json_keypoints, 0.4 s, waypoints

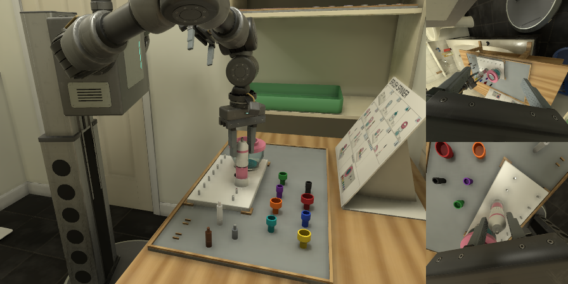R 468 -275 122, 0 0 -100, -88 -47 0, 42. L 340 136 331, -6 -59 -80, 51 67 -53, 110. Base. Camera 420 -1072 440, -3 94 -35, 100 3 -2
{"right": {"points": [467.6, -274.6, 242.3, 494.8, -260.0, 122.3, 440.3, -289.0, 122.3]}, "left": {"points": [346.5, 207.1, 427.3, 373.1, 179.4, 296.4, 306.4, 92.1, 365.8]}, "base": [0.0, 0.0, 0.000]}

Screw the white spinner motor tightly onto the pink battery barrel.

{"right": {"points": [468.0, -274.3, 241.6, 472.1, -244.0, 121.6, 463.5, -305.0, 121.7]}, "left": {"points": [346.6, 207.2, 427.3, 373.2, 179.4, 296.4, 306.4, 92.1, 365.8]}}
